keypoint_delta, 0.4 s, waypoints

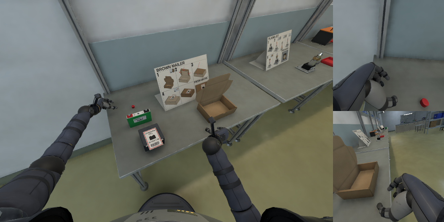R 267 597 372, -9 70 71, 99 0 12, 30, tips 15 16 125, 15 77 125, 6 43 74, -10 40 66, -21 39 60. L -369 626 586, 56 70 43, 60 1 -80, 29, tips 15 -16 124, 15 -77 125, 6 -43 75, -10 -40 66, -22 -39 59. Base. Head 0 50. Camera 1502, 0 76 65, 100 0 0

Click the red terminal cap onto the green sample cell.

R500502505504500499495500498t500500500i500500500m500500500r500500499l501500500 L500503504504501497498501504t500500500i500499500m500500500r500500500l501500501 B500500500
